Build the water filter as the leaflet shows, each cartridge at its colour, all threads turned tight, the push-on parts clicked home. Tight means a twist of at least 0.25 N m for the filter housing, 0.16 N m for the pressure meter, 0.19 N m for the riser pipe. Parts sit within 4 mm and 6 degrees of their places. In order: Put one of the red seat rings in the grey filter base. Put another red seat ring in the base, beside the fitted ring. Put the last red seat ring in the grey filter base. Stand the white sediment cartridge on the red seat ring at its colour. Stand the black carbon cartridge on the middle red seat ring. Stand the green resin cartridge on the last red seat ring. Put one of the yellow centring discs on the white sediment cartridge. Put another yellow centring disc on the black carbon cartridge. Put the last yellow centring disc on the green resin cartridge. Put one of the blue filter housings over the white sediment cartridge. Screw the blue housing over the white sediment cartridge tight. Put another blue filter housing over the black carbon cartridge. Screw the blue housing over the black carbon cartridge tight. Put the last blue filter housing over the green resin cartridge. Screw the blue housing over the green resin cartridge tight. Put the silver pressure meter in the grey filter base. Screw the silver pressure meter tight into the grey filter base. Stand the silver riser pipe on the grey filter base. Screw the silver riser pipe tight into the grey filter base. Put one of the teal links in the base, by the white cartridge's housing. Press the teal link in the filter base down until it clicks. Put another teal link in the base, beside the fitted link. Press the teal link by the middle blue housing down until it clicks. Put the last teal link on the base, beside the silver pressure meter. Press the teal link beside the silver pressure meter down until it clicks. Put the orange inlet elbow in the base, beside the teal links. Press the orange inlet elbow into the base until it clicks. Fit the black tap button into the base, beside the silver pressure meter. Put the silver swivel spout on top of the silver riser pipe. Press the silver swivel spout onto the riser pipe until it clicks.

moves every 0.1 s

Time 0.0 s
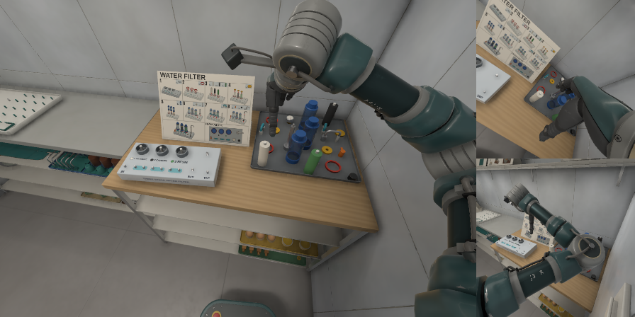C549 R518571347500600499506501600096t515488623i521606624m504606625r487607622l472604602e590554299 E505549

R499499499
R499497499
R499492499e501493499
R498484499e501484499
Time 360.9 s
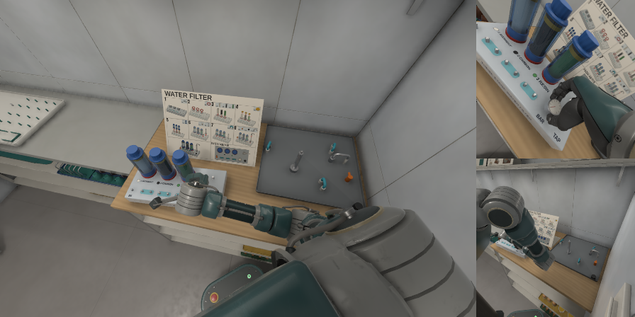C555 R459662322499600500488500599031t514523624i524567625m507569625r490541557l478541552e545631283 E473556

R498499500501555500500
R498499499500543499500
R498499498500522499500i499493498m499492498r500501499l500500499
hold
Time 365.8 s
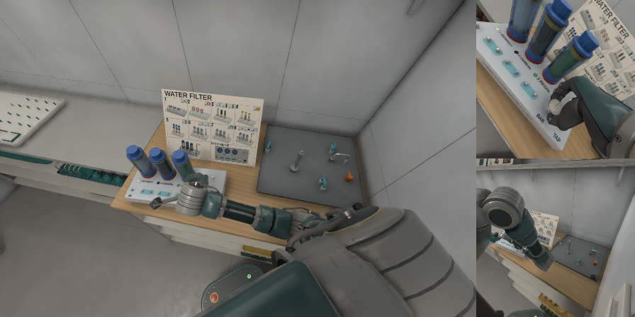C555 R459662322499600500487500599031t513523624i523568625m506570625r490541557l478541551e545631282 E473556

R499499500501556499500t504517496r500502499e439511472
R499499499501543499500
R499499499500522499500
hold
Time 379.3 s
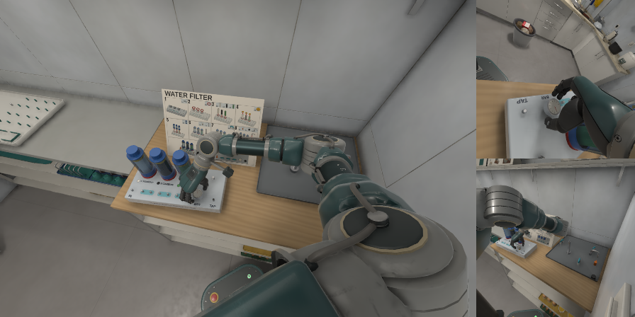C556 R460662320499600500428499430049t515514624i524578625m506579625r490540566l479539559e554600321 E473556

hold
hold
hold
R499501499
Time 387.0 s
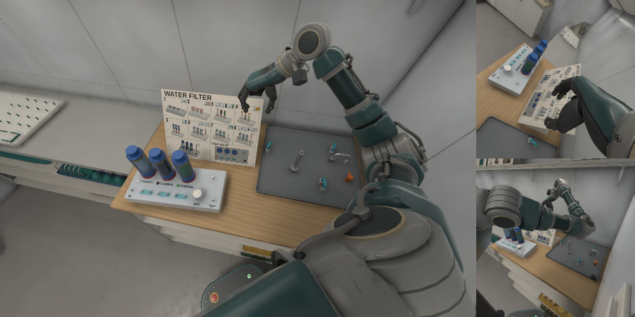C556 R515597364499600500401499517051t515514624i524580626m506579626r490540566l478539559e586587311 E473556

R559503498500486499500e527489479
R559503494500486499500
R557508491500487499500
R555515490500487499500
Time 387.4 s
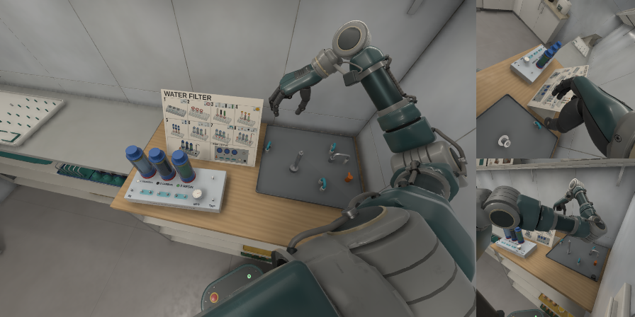C556 R538600363499600501400499498051t515514624i524580626m506579626r490540566l478539559e596583302 E473556

R551526490500488499500
R544536491499489499500
R535546492499490499500
R526552494500490498500
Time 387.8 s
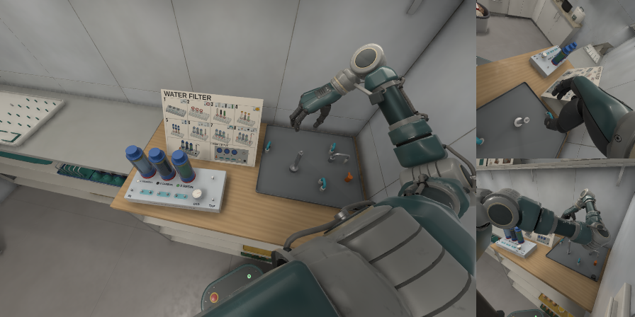C555 R555615360498600500401498483051t515514624i524580626m506579626r490540566l478539559e600587294 E473556

R517556495500492498500
R510556496500494499500
R505550497
R501538498500498499500
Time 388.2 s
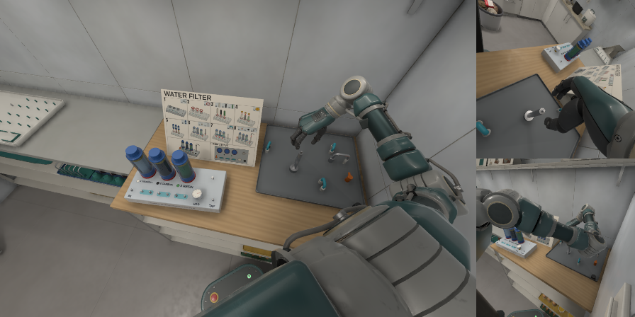C556 R559636360499600500403499476051t515514624i524580626m506579626r490540566l478539559e598594290 E473556

R500522498
R499509499
hold
hold
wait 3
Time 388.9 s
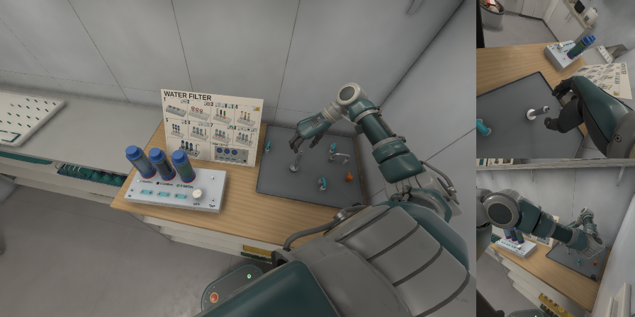C555 R559640360500600500403500475051t515514624i524580626m506579626r490540566l478539559e597595290 E473556

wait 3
R500498498
hold
hold
R499499498
hold
hold
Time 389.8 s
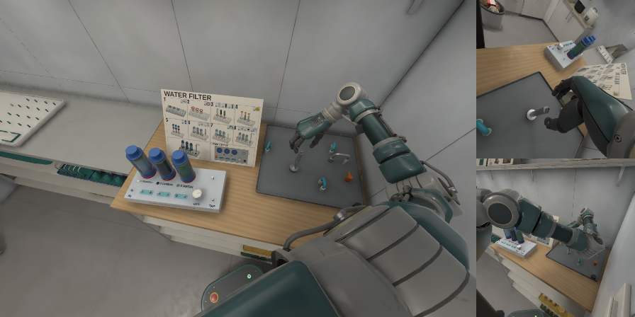C555 R559640359500600500403500475051t515514624i524580626m506579626r490540566l478539559e597595290 E473556

R500506499t500505500i500495500m500494500
R501513499
R500518499t500505500i500495500m500494500
R500518498t500504500i500494500m500496500
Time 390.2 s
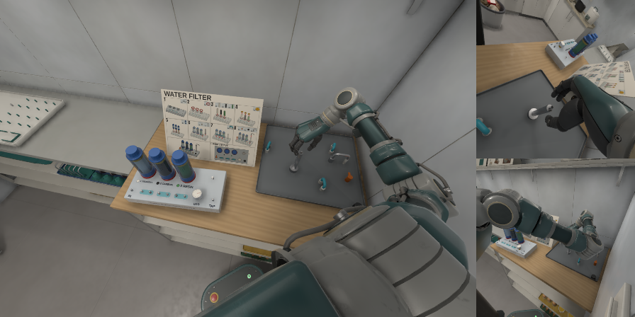C555 R559645360500600500403500475040t515519624i524574626m506573626r490540566l478539559e596597290 E473556

R500518498t500504500
R500517498t500504500
R499516499t500507499i499497499m500496499l500500499
R499513499t500501500i500500499m500499500l501500500
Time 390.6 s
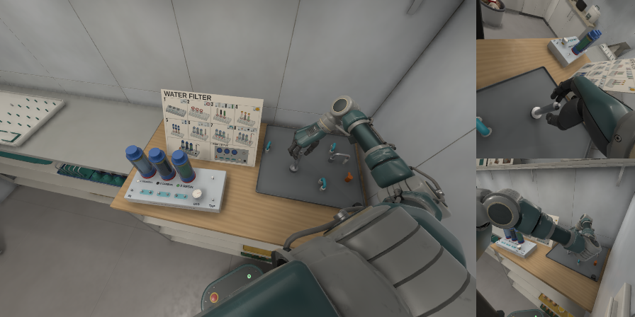C555 R559652360500600500403500475029t515525624i523569625m506569625r490540566l478539559e594599290 E473556

R499508499i500501500
R500502498t500498500
Ri500500501m500501500
hold
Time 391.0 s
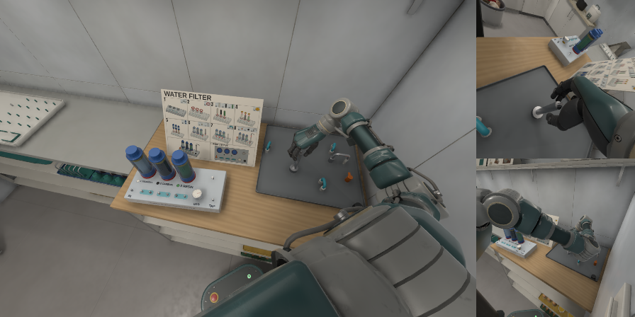C555 R559654359500600500403500476032t515523624i524570626m506570626r490540566l479539559e594600290 E473556

hold
Rt500505501i500495500m500494500
Rt500511501i500489500m500488500
Rt500512500i500488500m500488500
Rt500506499i500493499m500494499
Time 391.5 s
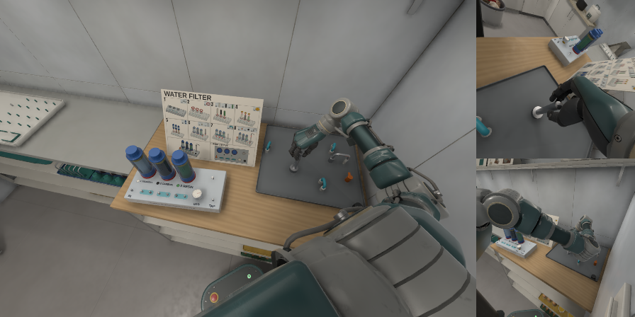C555 R559654359500600500403500476014t515532625i524561626m506561626r490540566l479539559e594600290 E473556

Ri500498499
Rt500508498i499497499m500496498r500500499l500500499
Rt501515496i499495498m500493497r500500497l500500498
R499499499t501518494i499493497m500491496l501500497
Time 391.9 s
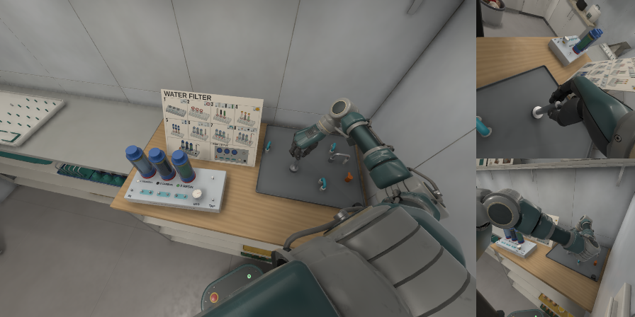C556 R559654359500600500403500475011t515533624i523558625m506560626r490540565l479539559e594600289 E473556

Rt500511496i499496498m500493497r500500497
R498498498r500500497l501501497
R495494497500499500500t500510497m499493497
R488489496500498500500r500500497l500500498
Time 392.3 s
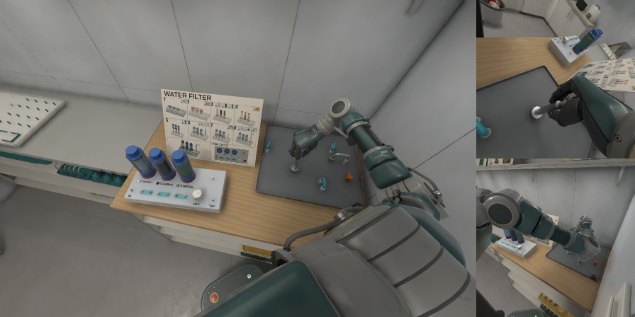C556 R559654359500600500403500475010t515534624i523557624m507560626r490540561l479539555e594600289 E473556

R473485493501494500500r500501497l500500498
R459484489500489500500
R449484486500484500500t500512497i500495499m500492497r500501497l500501498
R446486486500481500500t501514495m500492496
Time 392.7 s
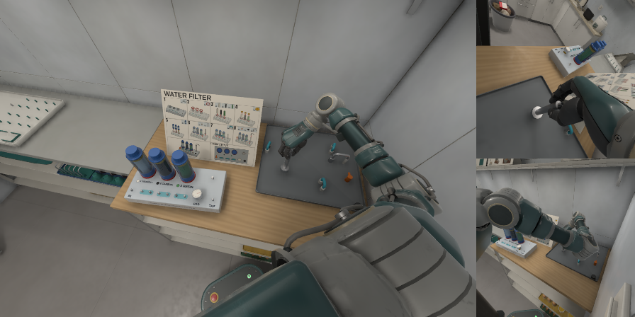C555 R547648356500600500406500465010t515534624i523557624m506560625r490541558l479540553e591601292 E473556

R445487486500479501500t501515495i499494498m500491496r500501498
R445487486500478501500l500501499
R444487487500477501500r499501499e475498529
R444487487500476500500r499501499l500501499e476490534
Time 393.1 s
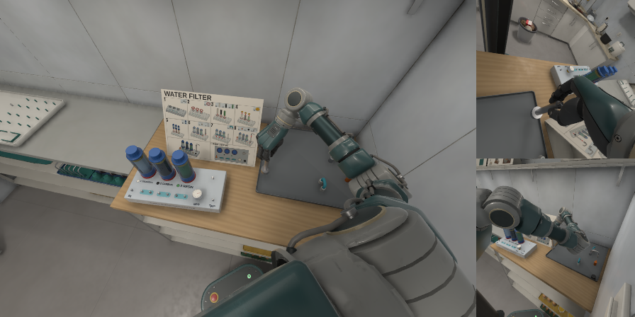C556 R525643351500600501421500439009t516534624i523557625m506560625r490542556l478541551e582603301 E473556

R445487488499476500500e473488536
R445487487499476500500e468488535
R445487488500476501500e464485535
R444487488500477501500e461482534
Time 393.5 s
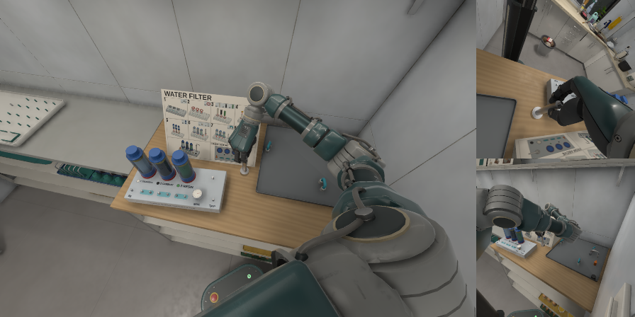C556 R501638345500600500449500414009t516534624i523557625m506560625r490542556l478542551e569598315 E473556

R444488489500479501500e457485531
R445488489500482500500e454485527
R450492490500485500500e454490520
R456496491500488500500e459492514
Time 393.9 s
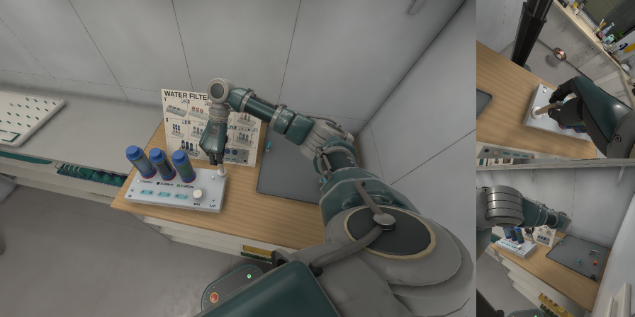C556 R480633341500600500474500403009t516534624i523557625m506560625r490542556l478542551e552592326 E473556

R471504493500493501500e474495508
R486508496e488497504
R497507498e497499501
R500502498500500500500e499499501
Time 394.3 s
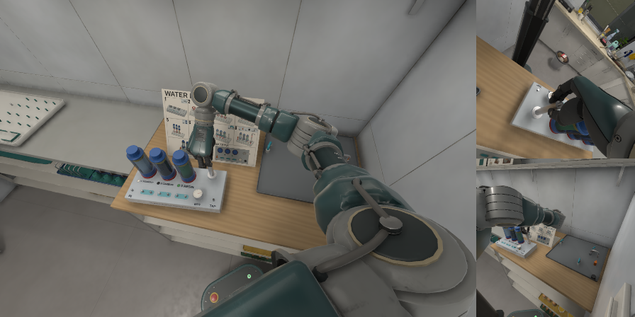C556 R472636340500600500480500402009t516534624i523557625m506560625r490542556l478542551e545591328 E473556

hold
R499499499
hold
hold
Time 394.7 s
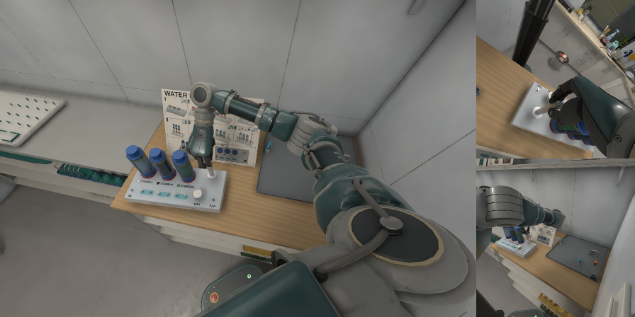C556 R472636340500600500480500402009t516534624i523557625m506560625r490542556l478542551e545590328 E473556

hold
hold
Rt500514495m499490495r500501500
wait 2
R500500499
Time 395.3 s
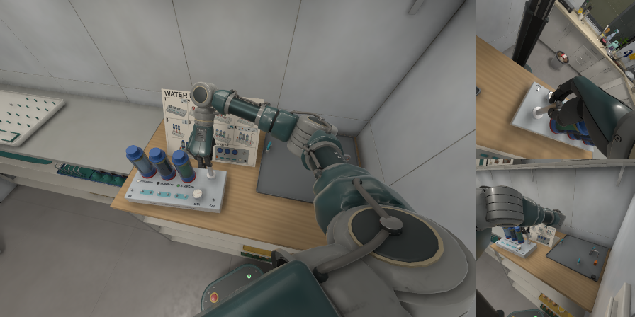C556 R472636340500600500480499402009t515534624i523557625m506560625r490543556l478542551e545590328 E473556

R501501500500500501500
R501502500
R502502501500500501500
R501502500
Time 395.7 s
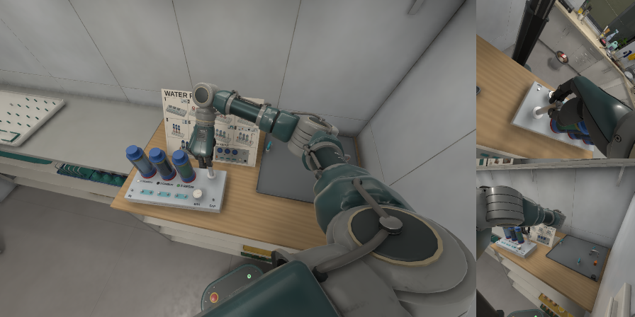C556 R472637341499600499480499402009t515534624i523557625m506560625r490543556l478542551e545591328 E473556

R500503500
R499503499
R500504498
R500504498
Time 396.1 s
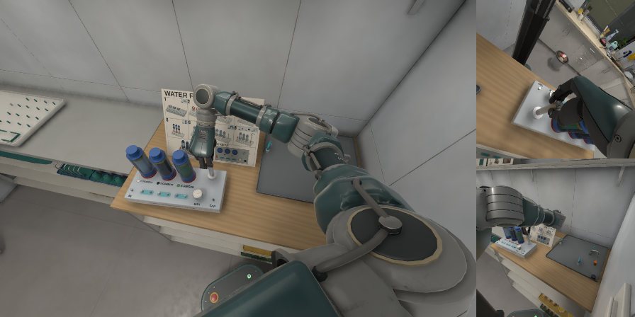C556 R472638341498600499480499402009t515534624i523557625m506560625r490543556l478542551e545591328 E473556

R500504498
R499504499
R500505499
hold
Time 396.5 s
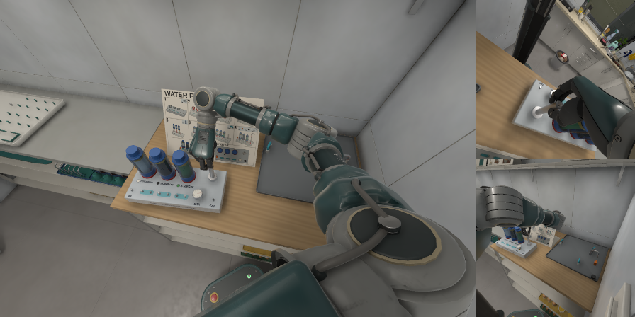C556 R472640341498600499480499402009t515534624i523557625m506560625r490543556l478542551e545592327 E473556

R500501498
R500499498
hold
hold
Rt499514495m500491496
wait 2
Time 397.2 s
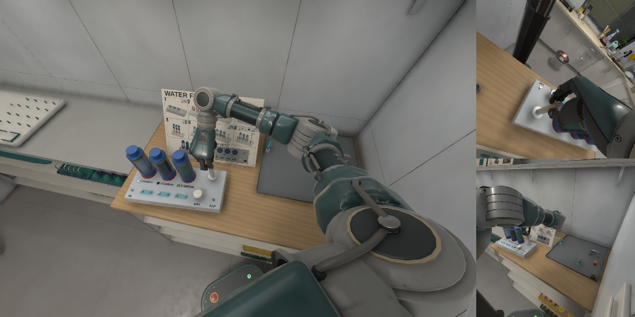C556 R472640341498600499480499402009t515534624i523556624m506559625r490543556l478542551e545592327 E473556

R499500498500521500500
R499501498500542501500t500516495i499494498
R499501497501554501500
R498501497501555501500
